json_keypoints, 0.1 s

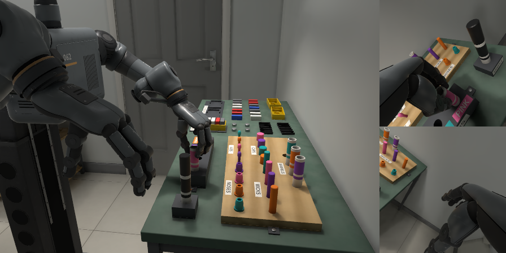R 407 -450 213, 0 0 -100, 100 0 0, 96, tips 17 -13 122, 29 106 123, 6 107 125, -18 107 121. L 470 -74 76, 1 -3 -100, -92 38 -2, 19, tips 17 -28 124, 25 -63 125, 6 -64 125, -14 -43 56. Base. Camera 589 -787 412, -17 92 -34, 99 17 -3
{"right": {"points": [406.7, -450.0, 333.2, 348.6, -449.9, 213.2, 464.6, -449.9, 213.2], "thumb": [16.8, -12.7, 121.9], "index": [29.1, 106.0, 123.5], "middle": [5.6, 107.0, 124.6], "ring": [-18.0, 106.8, 121.1]}, "left": {"points": [468.8, -71.2, 196.1, 451.9, -67.0, 75.8, 487.6, -81.8, 76.5], "thumb": [16.9, -28.4, 123.5], "index": [25.0, -63.3, 125.0], "middle": [5.6, -63.7, 124.8], "ring": [-13.5, -42.6, 56.4]}, "base": [0.0, 0.0, 0.000]}

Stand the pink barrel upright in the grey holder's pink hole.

{"left": {"points": [469.5, -71.0, 211.5, 450.5, -65.9, 91.1, 490.6, -82.5, 92.0], "thumb": [16.9, -25.4, 123.5], "index": [25.5, -67.4, 125.0], "middle": [5.6, -67.7, 124.8], "ring": [-13.5, -42.1, 57.4]}}
